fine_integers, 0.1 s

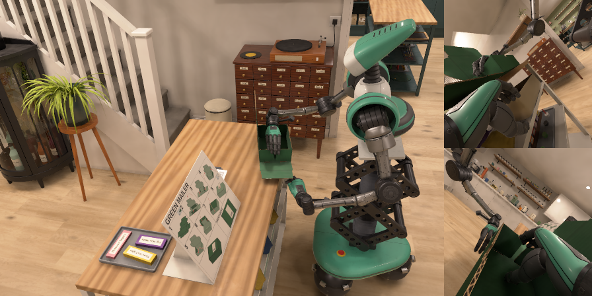R 450 71 842, -11 54 -84, -18 82 55, 76, tips 15 5 126, 21 96 127, 4 96 125, -12 93 122, -28 97 106. L 340 177 701, 29 -59 -75, -26 71 -65, 56, tips 15 -11 124, 21 -83 126, 4 -83 126, -13 -83 122, -28 -84 110. Base. Camera 248 1603 1884, 25 -80 -55, -96 -26 -6
44976,7070,84206,3101,-29428,-8795,7621,1515,457,12605,2090,9556,12653,431,9599,12544,-1214,9337,12193,-2756,9677,10625,34039,17749,70096,-5124,27335,-10029,5627,1486,-1134,12429,2104,-8258,12557,414,-8263,12565,-1257,-8260,12181,-2763,-8442,10961,0,0,0

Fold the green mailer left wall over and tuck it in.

44889,7123,83379,3083,-29363,-8846,7720,1519,342,12596,2090,9459,12655,431,9563,12545,-1219,9316,12194,-2726,9590,10715,34076,17772,70076,-5128,27339,-10032,5616,1493,-1143,12429,2100,-8267,12557,419,-8257,12570,-1290,-8190,12172,-2765,-8444,10961,14,-12,-4
